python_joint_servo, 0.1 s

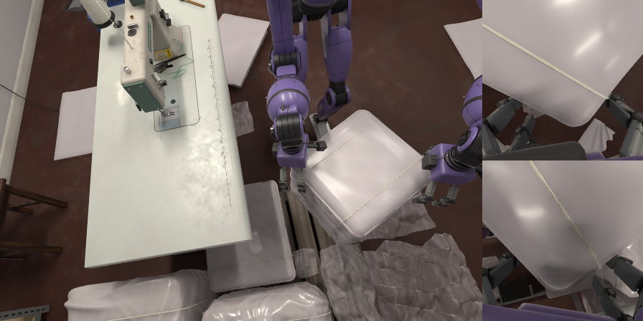R joints 35 -1 19 108 2 -107 102, 519 -212 764, 18 10 -98, 92 -36 13, 128. L joints 65 42 -42 79 58 -87 -69, 625 150 776, 1 -5 -100, -95 32 -3, 128. Torso joints 459. Camera 805 -322 1642, -38 -7 -92, 15 98 -14
right.servo_j([0.613, -0.017, 0.335, 1.886, 0.036, -1.873, 1.783])
right.gripper.move(0.128)
left.servo_j([1.142, 0.734, -0.740, 1.386, 1.009, -1.514, -1.203])
left.gripper.move(0.128)
torso.move(0.459)

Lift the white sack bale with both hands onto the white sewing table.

right.servo_j([0.596, -0.067, 0.350, 1.868, 0.035, -1.841, 1.785])
left.servo_j([1.119, 0.693, -0.747, 1.358, 1.043, -1.500, -1.242])
torso.move(0.479)
